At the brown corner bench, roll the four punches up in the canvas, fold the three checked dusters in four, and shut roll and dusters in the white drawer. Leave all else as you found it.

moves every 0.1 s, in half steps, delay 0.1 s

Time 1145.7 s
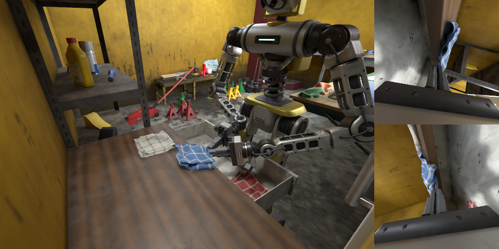C528 R522611406427524436518597516003e543579508 L521611399405524520477403505004e640572378

hold
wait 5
R502500504501500498500 L503500502501500498500
R506500506 L506498506
R509498508501500498500 L509498508499500497500
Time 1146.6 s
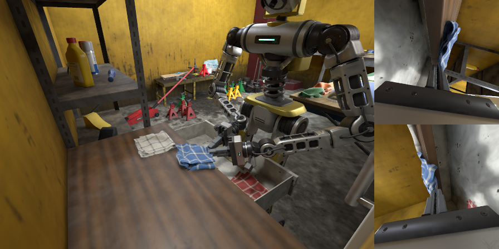C528 R523611407427524436518597516003e543579509 L522611400405524520476403504004e641572378

R511498509502500497500 L511496509499498497500
R512498512 L513496510499498497500
R512498512502500497500 L513496513499498497500
R512498512 L513496513
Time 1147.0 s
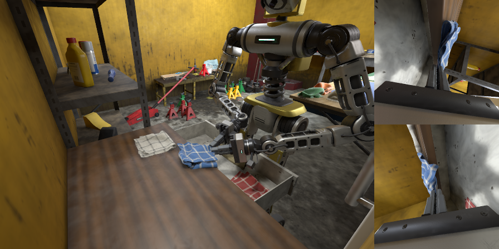C528 R525610409428527436520596517003e544579511 L525610402406527518473404505004e644572380

R512498512504500498500 L512496512499500497500
R512498512 L512496512499500497500
R512498512502498497500 L513496510499498497500
R513500513502498497500 L512496512499498497500
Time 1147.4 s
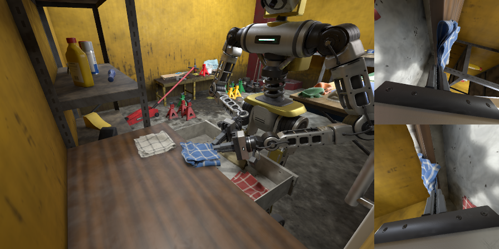C528 R527609411428529436522596519003e544579513 L527610404406529518472404505004e646572382

R512500512 L512498512499498497500
R509498508503500499500e496498502 L511498509
R509500505e489496498 L507498507
R503500502501500498500e492496498 L503498502500500500500
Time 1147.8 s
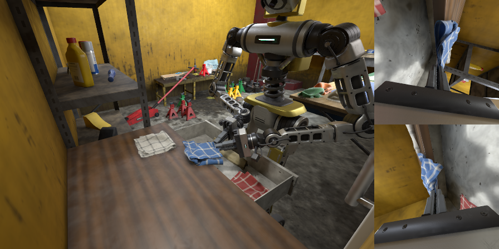C528 R530609414429530436523595520003e544579515 L530609406406531517470405505004e649573385

Re496498500
hold
hold
L500498500500500500504
L500496500500500500509
